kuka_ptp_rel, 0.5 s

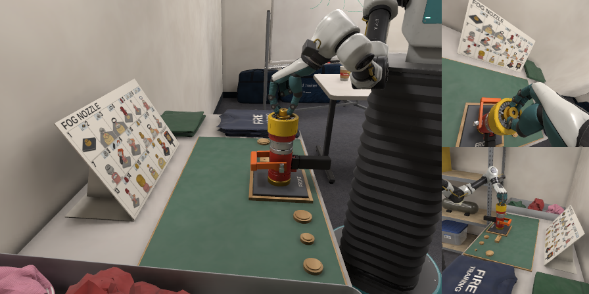R joints 40 -9 74 -48 -111 77, 535 -268 247, 0 -1 -100, -1 -100 1, 17, tips 16 30 124, 24 61 125, 6 62 125, -10 43 56, -22 42 51. Torso joints 447. Base. Camera 1241 59 490, -72 -55 -42, -60 80 -2

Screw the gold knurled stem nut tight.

PTP_REL {A1 -3.66, A2 -0.14, A3 7.29, A4 1.90, A5 5.48, A6 -13.14}
GRIP(31.1)
SET_thumb({thumb_x -1.0, thumb_y -17.2, thumb_z 3.3})
SET_index({index_x 1.3, index_y 12.2, index_z 1.7})
SET_middle({middle_x 0.0, middle_y 10.5, middle_z 1.5})
SET_ring({ring_x 0.1, ring_y -1.7, ring_z 3.2})
SET_little({little_x 0.1, little_y -0.6, little_z 2.3})
